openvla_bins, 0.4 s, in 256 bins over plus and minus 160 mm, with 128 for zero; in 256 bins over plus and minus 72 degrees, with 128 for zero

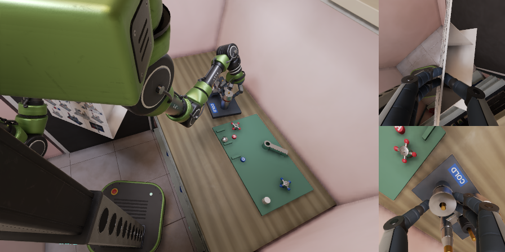R 215 -174 979, -9 57 82, -94 -32 12, 41, tips 0 -29 145, 12 29 146, -12 28 147. L -563 -189 800, -36 54 76, 35 -67 65, 0, tips 0 7 144, 12 -6 146, -12 -7 146. Base. Camera 1671, 8 -56 -82

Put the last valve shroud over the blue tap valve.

127 132 133 128 128 128 53 128 128 128 128 128 128 128 128 128 128 128 128 128 128 128 0 128 128 128 128 128 128 128 128 128 128 128 128
